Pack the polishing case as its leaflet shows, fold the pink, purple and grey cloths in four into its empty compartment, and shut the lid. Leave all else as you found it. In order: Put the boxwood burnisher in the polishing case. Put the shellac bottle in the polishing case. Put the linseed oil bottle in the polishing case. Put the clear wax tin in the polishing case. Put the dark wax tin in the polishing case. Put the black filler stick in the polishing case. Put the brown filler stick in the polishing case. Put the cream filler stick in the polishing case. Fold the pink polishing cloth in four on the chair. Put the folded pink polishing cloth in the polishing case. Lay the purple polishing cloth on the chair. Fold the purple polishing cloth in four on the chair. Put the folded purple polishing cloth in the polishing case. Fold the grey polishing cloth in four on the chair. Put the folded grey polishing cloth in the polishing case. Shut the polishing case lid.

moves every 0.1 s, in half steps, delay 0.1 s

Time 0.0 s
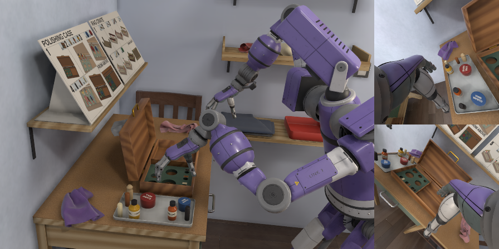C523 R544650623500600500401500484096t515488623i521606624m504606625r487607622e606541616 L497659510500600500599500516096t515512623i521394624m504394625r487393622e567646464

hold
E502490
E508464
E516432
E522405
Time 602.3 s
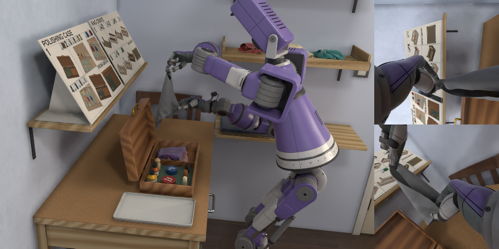C523 R495657668406524475472491596007t515530624i516562625m506543575r490540566e616678665 L482615674439551439578526443000t516460623i518445624m507455563r490457555e520588615

Rt500506499i500495499
Rt499497501i499503501m500500501r500500501
Rt500499501i500501501
Rt500503499i500497499m499500500r500500499
Rt500501500i500499500m500500501r500500501
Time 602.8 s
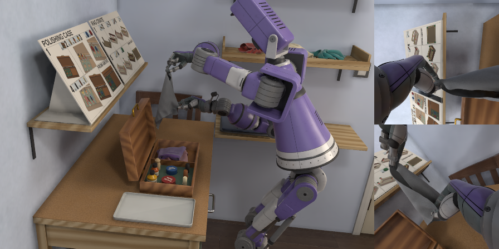C523 R495657668406524475472491596002t515534624i516559625m506543574r490540566e616678665 L482615674439551439578526443000t516460623i518445624m507455563r490457555e520588615

Rt500504499i500497499m500501500r500499500
Rt501510497i502491497m500500498r500500498
Rt500499501i500501501m500500499r500501500
Rt499500500i500500501
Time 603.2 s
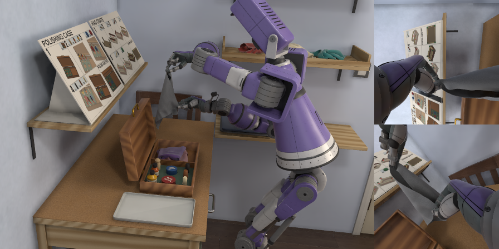C523 R495657668406524475472491596000t516539623i517555624m506544573r490540565e616678665 L482615674439551439578526443000t516460623i518445624m507455563r490457555e520588615

Rt500508497i501492497m500500498r500500499
Rt500498500i500502500m500500501r500499501
Rt500496501i499503501
Rt500502500i500497499m500500501r500500501
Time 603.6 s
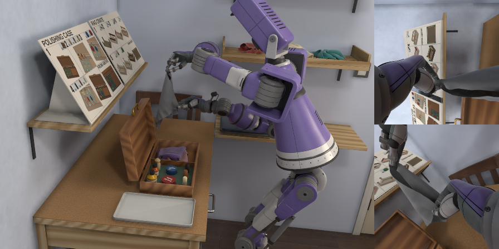C523 R495657668406524475472491596000t515537623i516556625m506544574r490540566e616678665 L482615674439551439578526443000t516460623i518445624m507455563r490457555e520588615

Rt501511497i502488496m500500497r500500497
Rt502518493i503482492
Rt500499501i500502501m500500501r500500501
Rt501506498i501495498m500500501r500500501
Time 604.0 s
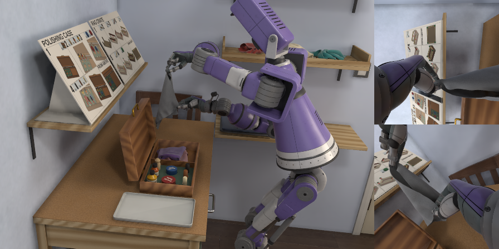C523 R495657668406524475472491596000t515539624i516554625m506544572r490540565e616678665 L482615674439551439578526443000t516460623i518445624m507455563r490457555e520588615

Rt501514495i502488495m500500498r500501498
Rt502518493i503483493r500500497
Rm500500497r500500497
Rm500500497r500500497
Rm500500497
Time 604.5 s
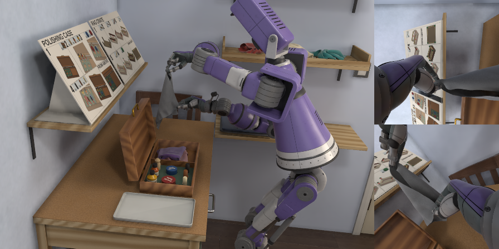C523 R495657668406524475472491596000t515539623i516553625m506544569r490540562e616678665 L482615674439551439578526443000t516460623i518445624m507455563r490457555e520588615

Rm500500497r500501497
Rm500500497r500501497
Rm500500497
Rm500500497r500501498
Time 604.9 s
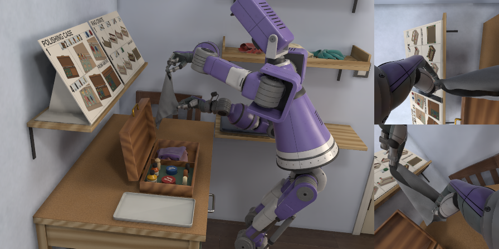C523 R495657668406524475472491596000t515539624i517553625m506544566r490541558e616678665 L482615674439551439578526443000t516460623i518445624m507455563r490457555e520588615

Rm500501498
Rr500501499
hold
hold
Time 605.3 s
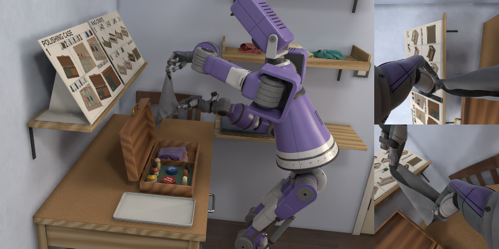C523 R495657668406524475472491596000t515539624i517553625m506545563r490543556e616678665 L482615674439551439578526443000t516460623i518445624m507455563r490457555e520588615

hold
hold
hold
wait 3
R499500503502500499500 L501500497502502499500
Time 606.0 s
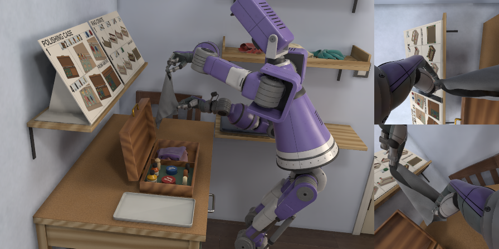C523 R495657668406524475472491596000t515539623i517553625m506545563r490543556e616678665 L482615674439551439578526443000t516460623i518445624m507455563r490457555e520588615

R500498507502498496500 L503502493507506496500
R499498513506494494500 L503504486513512494500
R497498518506494491500 L504506481519518493500
R497498521508494490500 L505506478522520491500
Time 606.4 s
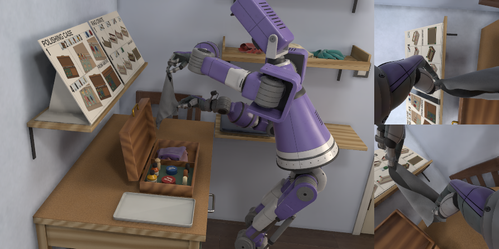C523 R495657670408529473469489594000t515539623i517553625m506545563r490543556e615677671 L483616672436559450574528439000t516460623i518444624m507455563r490457555e514588608

R497498518510492489500 L506506475522522491500
R497498518508492490500 L506506475522522491500
R497496521508492490500 L504506476522520491500
R497496521509492487500 L505508478522520491500
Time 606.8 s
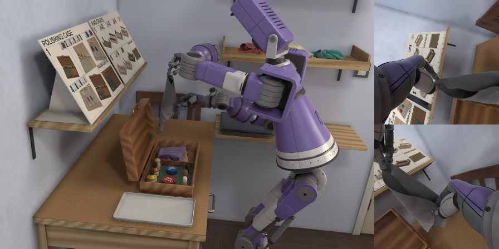C523 R495657675412538470463486592000t515539623i517553625m506545563r490543556e614673681 L484617667434570472566534433000t516460623i518444624m507455563r490457555e505590594

R498496520509492487500 L505510478522522491500
R497496518508492490500 L503510479522522491500e478516427
R496494519508492490500 L503510482522520491500
R497494521510492489500 L506514482522520491500
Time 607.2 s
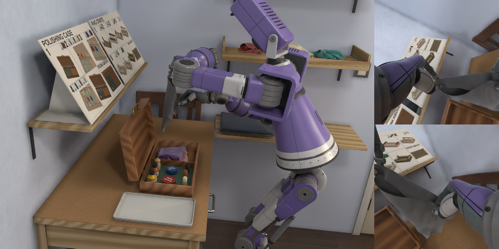C523 R494656679418547468456483588000t515539623i517553625m506545563r490543556e612668691 L485620664437577496557542429000t516460623i518444624m507455563r490457555e500594578

R497494521510492489500e490472544 L504516483521520489500
R496490524518494491500e489472542 L503514486519514488500
R495486526528496492500e487474536 L503518489514508489500
R495484529532498494500e489474531 L503520493511506488500
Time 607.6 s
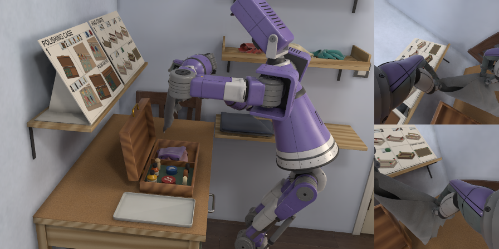C523 R494655684423557472451475583000t515539623i517553625m506545563r490543556e610662700 L486623661444582513553547429000t516460623i518444624m507455563r490457555e498600567

R494482528532498494500e489474531 L503520493511506488500
R494480528532498494500 L503522493511506488500
R494480528532496494500 L504524495511506488500
R495478526532496494500 L503522498511506488500
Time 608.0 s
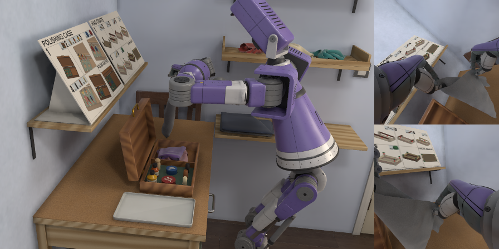C523 R492651691426566485448458574000t515540623i517553625m506545563r490543556e607657706 L487628661452585523554548431000t516460623i518444624m507455563r490457555e498605561

R495480526532496494500 L502526499511506488500
R494480528532498494500 L502526499511504488500
R494480528532498494500 L502524499511504488500
R495480526529496494500 L503524498511506488500e506518475
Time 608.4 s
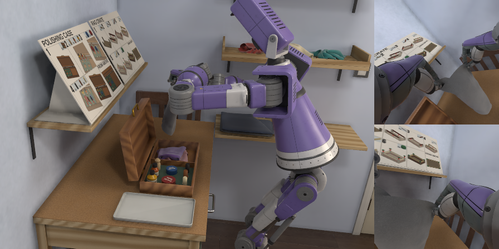C523 R491647698430571501444444561000t515540623i517553625m506545563r490543556e605651711 L488634661461587531556549433000t516460623i518444624m507455563r490457555e499611556

R495482526529496494500 L503526498511506488500e506518475
R494482525530498495500 L503524498511506488500
R493484523530498495500 L503524498511506488500
R496486519523498495500 L501516497509504492500
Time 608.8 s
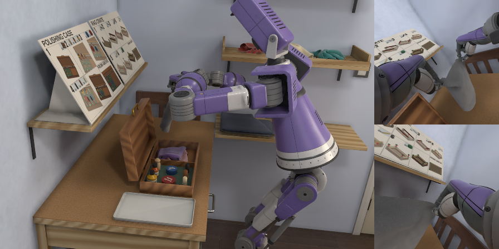C523 R490643704433573516440435546000t515540623i517553625m506545563r490543556e604646715 L489639661471587540558549435000t516460623i518444624m507455563r490457555e501615551

R497492511512498497500 L500510500505502497500
R499496506
R499498503503500501500 L500502500
Re500494504
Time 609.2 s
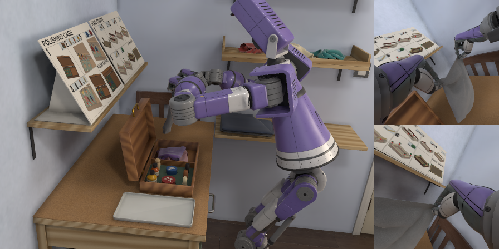C523 R490641706434573520438433541000t515540623i517553625m506545563r490543556e604645716 L489640661473586543558550435000t516460623i518444624m507455563r490457555e501617550

hold
hold
hold
hold
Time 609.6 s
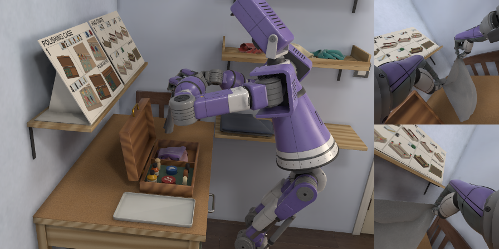C523 R490641706434573520438433541000t515540623i517553625m506545563r490543556e604644716 L489641661473586543558550435000t516460623i518444624m507455563r490457555e501617550

hold
hold
hold
hold
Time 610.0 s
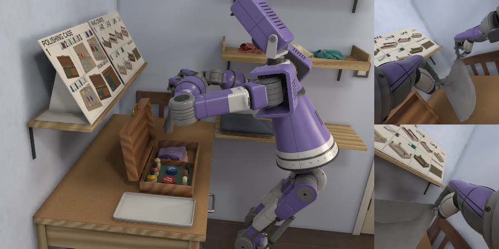C523 R490642706434573520438433541000t515540623i517553625m506545563r490543556e604644716 L489640661473586543558550435000t516460623i518444624m507455563r490457555e501617550

hold
hold
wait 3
R498498497502502499500 L500504500503498498500
R496494493505502497500 L501508502508494495500
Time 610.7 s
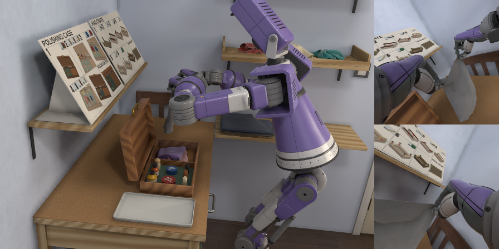C523 R490641705434573520439433541000t515540623i517553625m506545563r490543556e603644716 L489641661473586543558550436000t516460623i518444624m507455563r490457555e501618550

R495488489510506494500 L501514502514490492500
R492484484515508490500 L502522503517488489500
R488482481518508487500 L503526505520486487500
R488480481518510487500 L503524505521484489500e514542503
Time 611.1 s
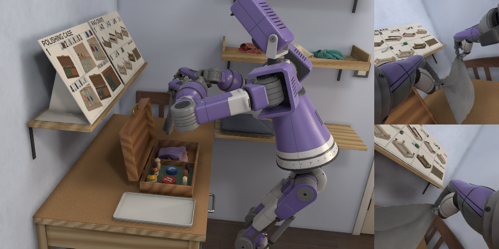C523 R488638703441574531436433538000t515540623i517553625m506545563r490543556e596644714 L490645662476582551568552448000t516460623i518444624m507455563r490457555e503626550

R488480481519510488500 L504526507523484488500
R488482481519510488500 L504526507523486488500
R490482480519510488500 L503528505522484486500
R490480480517510489500 L501526506520484487500
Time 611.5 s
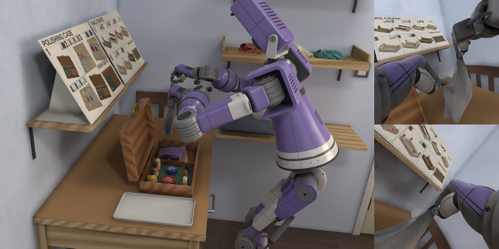C523 R486634699450574545433434534000t515540623i517553625m506545563r490543556e584643710 L490650663477575562578552466000t516460623i518444624m507455563r490457555e507636551

R488482481519510488500 L504526507521484489500
R488482481518510487500 L503526505523484488500
R489484483517510489500 L503526505523486488500e526540507
R489484483517510489500 L503526505523484488500e525538510
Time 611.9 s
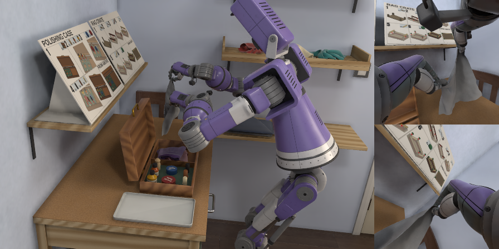C523 R484630696461571559429436530000t515540623i517553625m506545563r490543556e574641705 L491655665476567571586548484000t515460623i518444624m507455563r490457555e513645553

R490486485519510488500 L504526507521484489500
R492488486517508489500 L504524507519486488500
R494492490511506491500 L504514502515492493500
R495492492506502494500 L502506499508496497500t502486494i501515494
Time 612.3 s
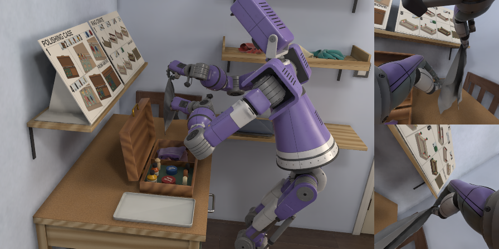C523 R483627693471567569426439528000t515540623i517553625m506545563r490543556e566638702 L492660666474558577591542498000t515459623i518444624m507455563r490457555e519653555

R496494493502500496500 L499502498503496501500t501490496i500511496m500500503r500501502
R497494495501500497500 L500500500503496501500t500501500i498502499m499501506r500501505
R497496495502500496500e490488499 L502500499503498501500t500508501i498495501m499501510r500504507
R499496494502500496500 L502500499503498501500i499494501r500503507
